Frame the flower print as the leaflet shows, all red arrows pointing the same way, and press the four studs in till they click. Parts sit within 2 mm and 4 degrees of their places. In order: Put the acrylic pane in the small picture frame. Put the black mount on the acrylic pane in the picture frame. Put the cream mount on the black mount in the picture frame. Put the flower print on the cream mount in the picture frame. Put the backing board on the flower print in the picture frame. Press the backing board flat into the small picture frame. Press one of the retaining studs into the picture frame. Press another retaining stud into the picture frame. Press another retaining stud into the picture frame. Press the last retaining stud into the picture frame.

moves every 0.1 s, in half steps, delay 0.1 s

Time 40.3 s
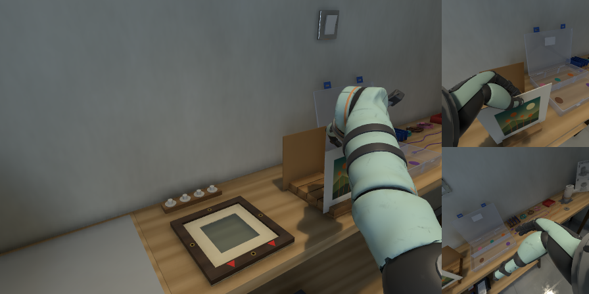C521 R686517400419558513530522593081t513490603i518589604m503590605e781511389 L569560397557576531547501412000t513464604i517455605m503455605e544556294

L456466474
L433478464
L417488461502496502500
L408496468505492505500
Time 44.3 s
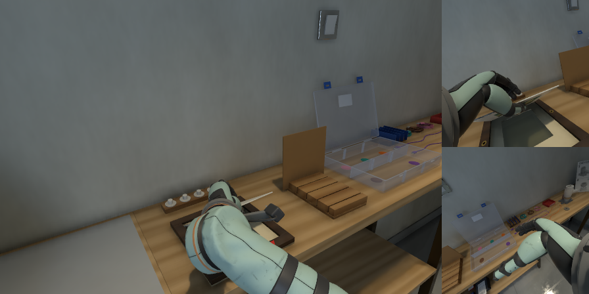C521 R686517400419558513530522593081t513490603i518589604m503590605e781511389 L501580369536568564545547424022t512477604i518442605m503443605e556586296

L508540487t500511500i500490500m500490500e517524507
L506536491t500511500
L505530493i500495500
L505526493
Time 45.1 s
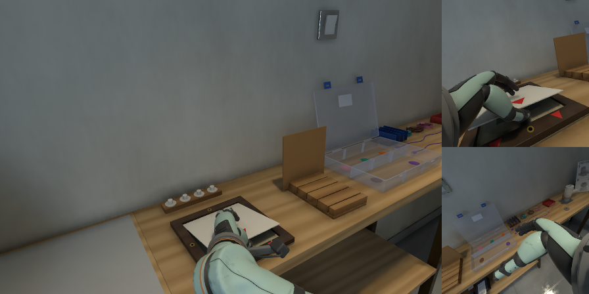C521 R686517400419558513530522593081t513490603i518589604m503590605e781511389 L503594366538570560547542422045t512489605i518432605m503432605e561592296

L506500491478500488500
L506500489483500491500
L508498489491500494500
L511496486
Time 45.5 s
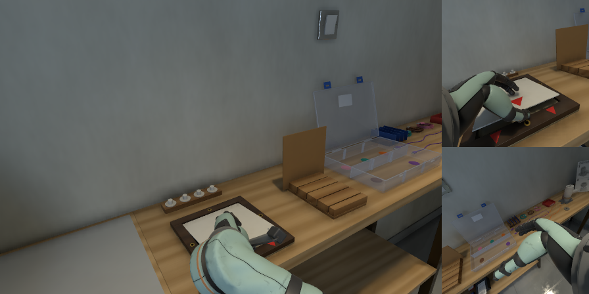C521 R686517400419558513530522593081t513490603i518589604m503590605e781511389 L504595364544574551549528417045t512489605i518432605m503432605e558587292

L511496484
L508496487
hold
hold
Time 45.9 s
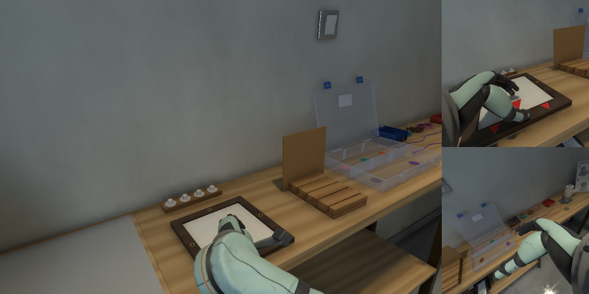C521 R686517400419558513530522593081t513490603i518589604m503590605e781511389 L506595361545574550549526417045t512489605i518432605m503432605e559587289

hold
L513480517t501494500i500506500m500506500
L528460535498502500500t501488500i500511500m500511500
L540444552496502497500t500488500i500512500m500512500
L546436563494500497500t500489500i500509500m500511500
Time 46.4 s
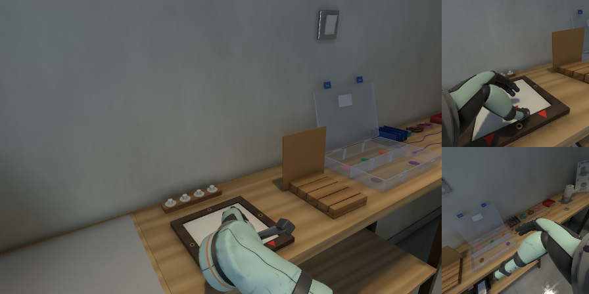C521 R686517400419558513530522593081t513490603i518589604m503590605e781511389 L508591365545575549549525416034t513485605i518438606m503438605e559586289

L547434567494502497500t500496500i500506500m500505500e475476516
L547434567495502495500t500497500i500504500m500503500e472472523
L547434569495502495500t500499499i500503499
L547434569495502495500t500494498i500505498m501503499
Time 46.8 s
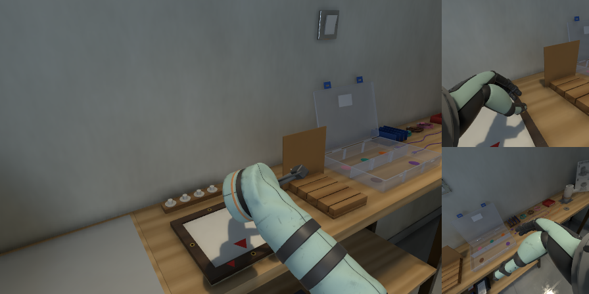C521 R686517400419558513531522593081t513490603i518589604m503590605e781511389 L518578379548576545549519415016t513476605i518447606m503447605e553580292

L546434571495502495500t500499500i500501500m500501500
L545434571492502497500t500495499i500503499m500502499
L544436573492500497500t501492498i500505499m500503499
L544436575493500495500t500501500i500498500m500499500
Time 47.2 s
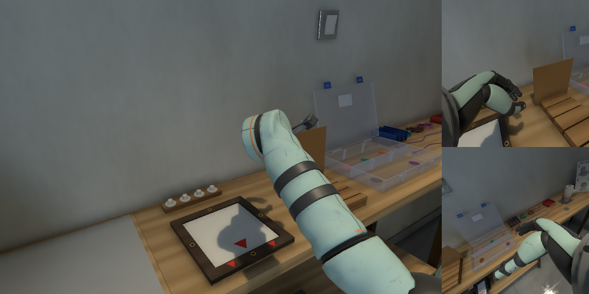C521 R686517400419558513530522593081t513490603i518589604m503590605e781511389 L527566393551576540548514413011t513473604i518450605m503449605e545568299

L544440575493502495500t500504501i500496501
L548450575493502495500t499505502
L550472576493502495500
L550494574495500495500e495448554
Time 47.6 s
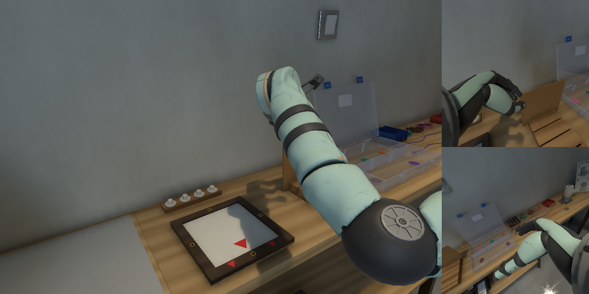C521 R686517400419558513531522593081t513490603i518589604m503590605e781511389 L538552412555577533547505412011t513472604i518449605m503448605e540551312

Re497506504 L541510556496500497500e499470542
L528516535
L514508515
L506502501
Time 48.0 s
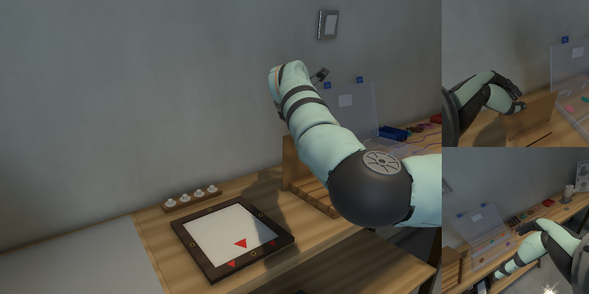C521 R686517400419558513531522593081t513490603i518589604m503590605e781511389 L546554425557577529546500411012t513473605i518448605m503448605e539543321

hold
hold
L506510501500498498500
L508522501
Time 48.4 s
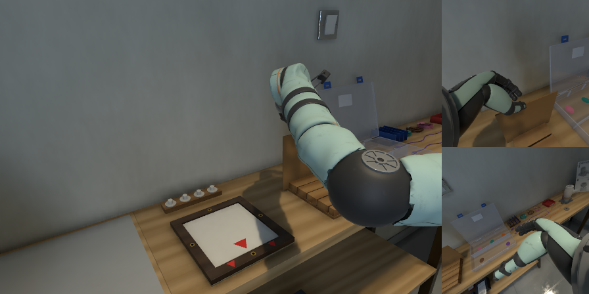C521 R686517400419558513530522593081t513490603i518589604m503590605e781512389 L547555426557577530546501411012t513473605i518448605m503448605e539543321

L508524499
L507522497
L505522497
L504518499
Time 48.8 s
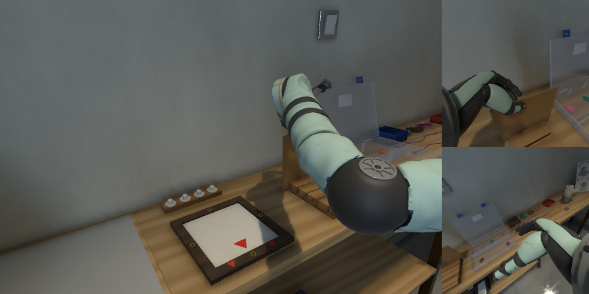C521 R686517400419558513530522593081t513490603i518589604m503590605e781512389 L548561426557576531547500412012t513473605i518448605m503448605e539546320

L504510499
hold
hold
Lt500496500i500502500m500502500
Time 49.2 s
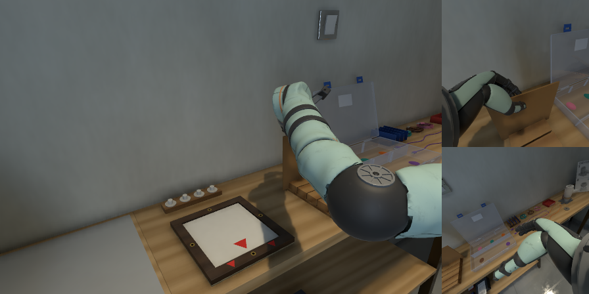C521 R686517400419558513530522593081t513490603i518589604m503590605e781512389 L548564427557576531547500412012t513473605i518448605m503448605e539548320

Lt500494500i500504500m500504500
Lt500494500i500504500m500505500
Lt500494500i500504500m500505500
Lt500495500i500504500m500505500
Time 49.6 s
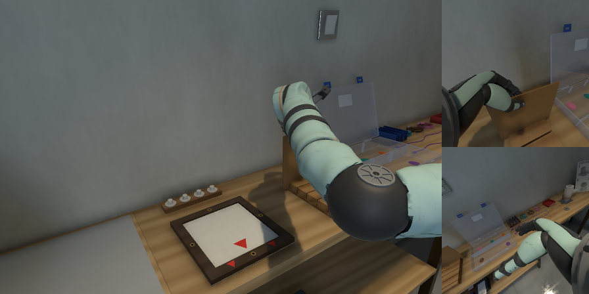C521 R686517400419558513530522593081t513490603i518589604m503590605e781512389 L548564427557576531547500412003t513468605i518452605m503452605e539548320

Lt500498500i500505500m500505500
Lt500496498i500501499m500501499
Lt501490496i500503498m500502498
Lt502484494i499506497m501503498
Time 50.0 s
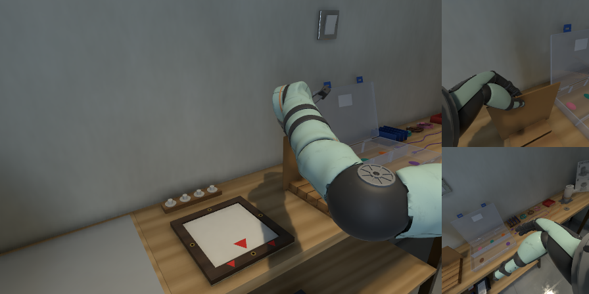C521 R686517400419558513530522593081t513490603i518589604m503590605e781512389 L548564427557576531547500412000t513467605i518454605m503454605e539548320

Lt502484494i499508497m501504498
Lt501486495m501505498
hold
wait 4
L503470496
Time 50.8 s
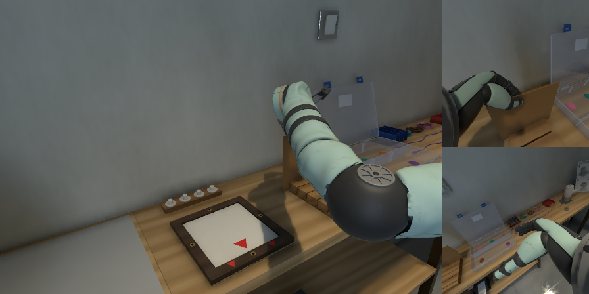C521 R686517400419558513530522593081t513490603i518589604m503590605e781512389 L548564427557576531547500412000t513465605i517454605m504454605e539548320

L497448493
L471454481
L443468466
L423482450502496500500
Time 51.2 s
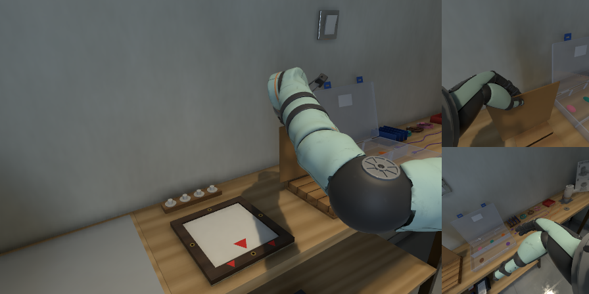C521 R686517400419557513530522593081t513490603i518589604m503590605e781511389 L544556424557576531547500412000t513465605i517454605m504454605e539545320

L417492439504494503500
L419498431507488507500
L424500424510482510500
L425500418512480510500
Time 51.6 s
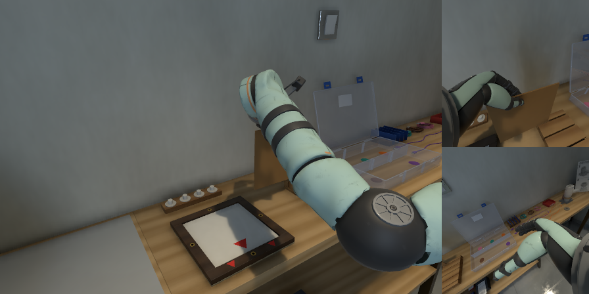C521 R686517400419558513530522593081t513490603i518589604m503590605e781512389 L525555411552576538553506416000t513465605i517454605m504454605e540552313

L427500418512480510500
L427504420512480510500
L424504422510482510500
L422506425509486508500
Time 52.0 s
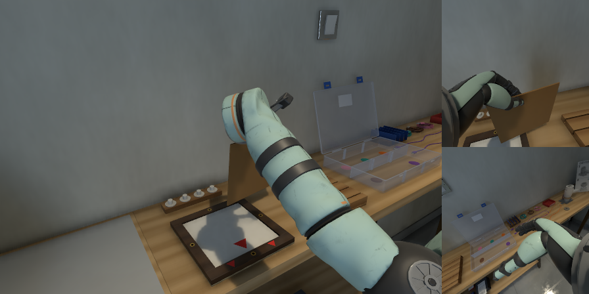C521 R686517400419557513530522593081t513490603i518589604m503590605e781512389 L508556394540575553565518426000t513465605i517454605m504454605e543562302

L425508430507488505500
L439506443503492505500
L457502458501494504500
L477500478502496502500
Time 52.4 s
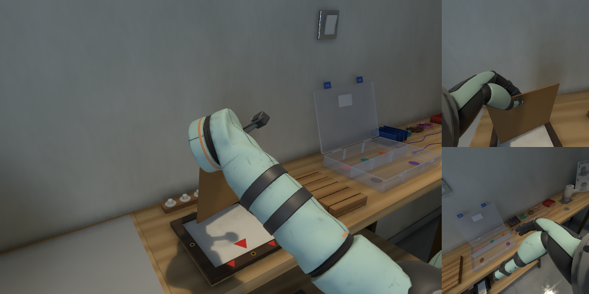C521 R686517400419558513530522593081t513490603i518589604m503590605e781512389 L493558381533574558569523431000t513465605i517454605m504454605e545566299

hold
hold
hold
L501504494502492498500t502487495m500506497
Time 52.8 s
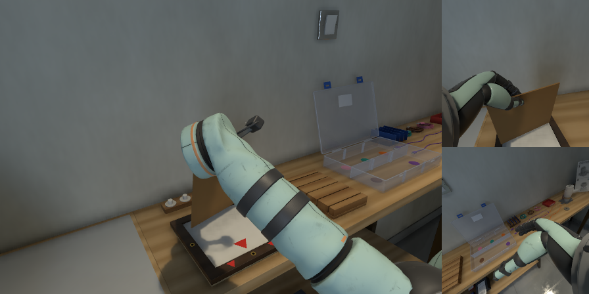C521 R686517400419558513530522593081t513490603i518589604m503590605e781512389 L491558379532574559570524432000t513465605i517454605m504454605e545566299

L502512490505486495500
L502516490505490497500
L501516496504496499500
L493508507502508498500
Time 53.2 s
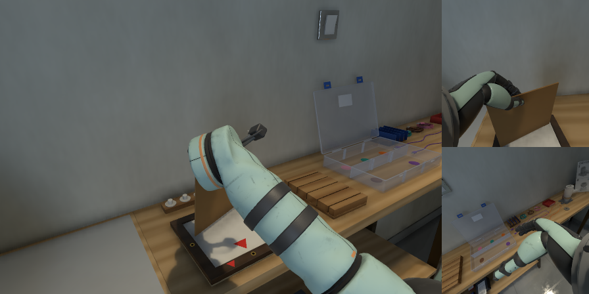C521 R686517400419558513530522593081t513490603i518589604m503590605e781512389 L491562378529572563575524438000t513465605i517454605m504454605e547570296

L485500514500520498500
L480498521500530500500
L477496524500532502500
L480494523500530502500
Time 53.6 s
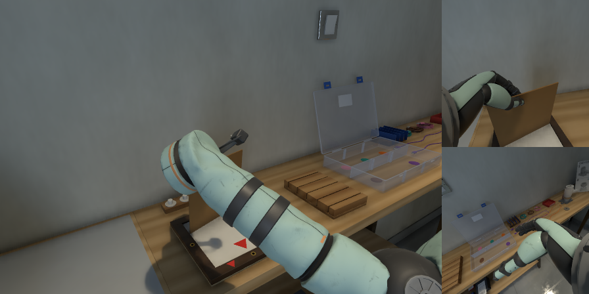C521 R686517400419558513530522593081t513490603i518589604m503590605e781512389 L487563382541571558563524426000t513465605i517454605m504455605e544567304

L485494518500526502500t501490496i500507497m500504498
L495496503502514502500t500497499i500502499m500501499
L506498489505504505500t500501500i500499500m500499500
L512502476509500508500t500501500i500498500m500498500
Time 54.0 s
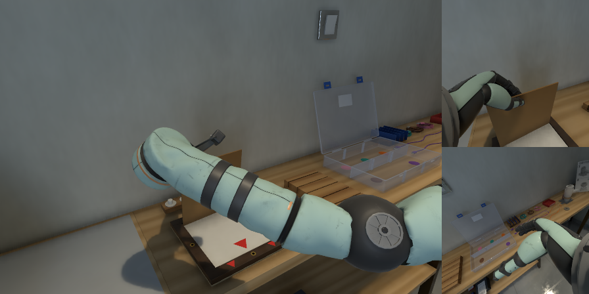C521 R686517400419558513530522593081t513490603i518589604m503590605e781512389 L485563384548571552551525418000t513466605i518453605m504454605e540557318

L517504471512500510500t500502500i500498500m500498500
L520506469514500513500t500502500i500498500m500498500
L519508471514500513500t500507500i500495500m500495500
L519508471512500510500t500507500i500495500m500495500
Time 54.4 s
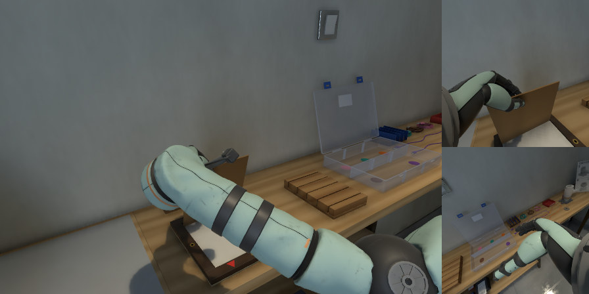C521 R686517400419558513530522593081t513490603i518589604m503590605e781512389 L488565379542570558548537421005t513468605i518450605m504452605e542566310

L517508473512500510500i500497500
L514508478
L511508482506502503500t500502500i500499500m500498500
L514512480t500504500i500497500m500496500
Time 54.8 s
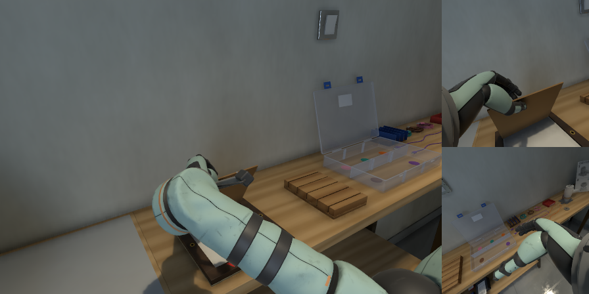C521 R686517400419558513530522593081t513490603i518589604m503590605e781512389 L491568374537568563546546424015t513475605i518447605m504447605e546574304

L516518478504500503500t500502500i500498500m500498500
L518524477504500503500t500506500i500494500m500494500
L519528475504502503500t500501499i500498500m500498500
L516530476t500506499i500494500m500494500
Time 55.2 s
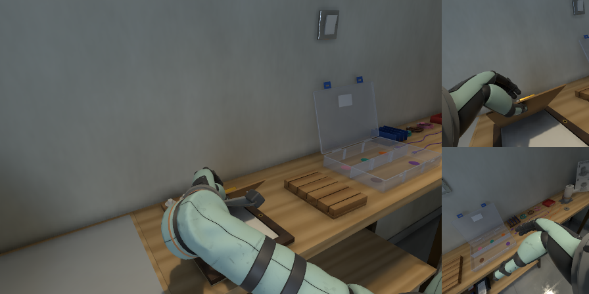C521 R686517400419558513530522593081t513490603i518589604m503590605e781512389 L494573369536567565545549425024t513479605i518442605m504442605e550580301

L516534480502500502500t500501500i500499500m500499500
L513536484t500507500i500494500m500494500
L508536487t500504500i500498500m500498500
L506536491t500510500i500493500m500493500
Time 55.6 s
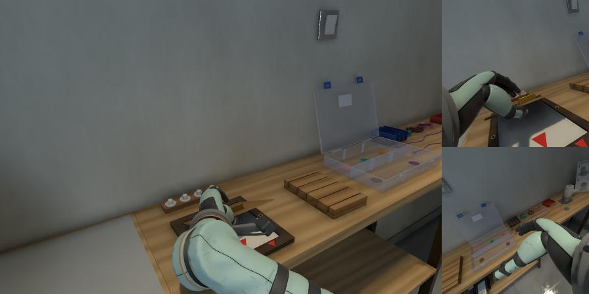C521 R686517400419558513530522593081t513490603i518589604m503590605e781512389 L497581366535567566544550426034t513484605i518438605m504438605e555586298

L505534493t500512499i500491500m500491500
L505530493t500511499
L505526493t500508499
L505522495
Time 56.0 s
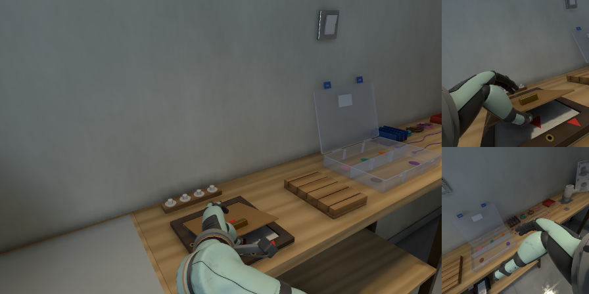C521 R686517400419558513530522593081t513490603i518589604m503590605e781512389 L497589364535567566544550426055t513497604i518429605m504429605e557590298

L503516494t500501500
L503508494493500495500t501498501
L505500495485500491500t501497501
L505498493483500491500t501496501
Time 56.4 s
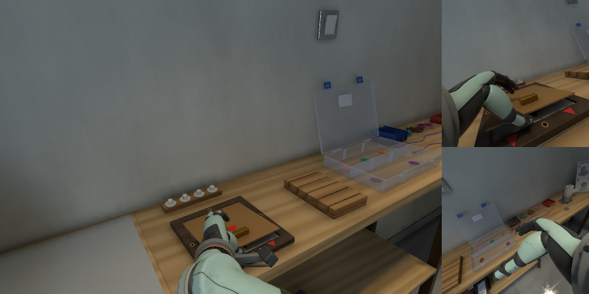C521 R686517400419558513530522593081t513490603i518589604m503590605e781512389 L498593363537568563546546424058t513499604i518428605m504428605e558591298

L506500491483500491500t500496500
L508498489487500492500t500496500
L508496487t500497500
L511496484498500500500
